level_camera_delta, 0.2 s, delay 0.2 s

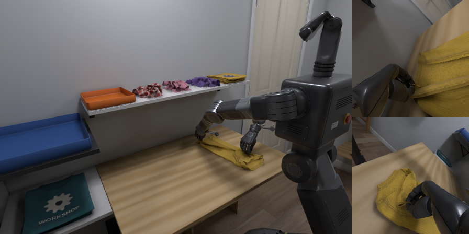R 441 678 1098, 0 100 -1, -79 0 -62, 0, tips 15 43 122, 21 57 125, 4 56 124, -12 55 122, -28 56 110. L 155 681 1312, -19 93 31, -28 25 -93, 0, tips 16 -42 122, 21 -57 125, 4 -57 124, -13 -55 122, -28 -57 109. Base. Camera 1493, -2 35 94, 100 5 0

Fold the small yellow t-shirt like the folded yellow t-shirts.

R509502507500500500529t500482502i500512501m500512501r500514500l500515500 L511501508500500500529t499518503i500488501m500488502r500486500l500487500 B500500500
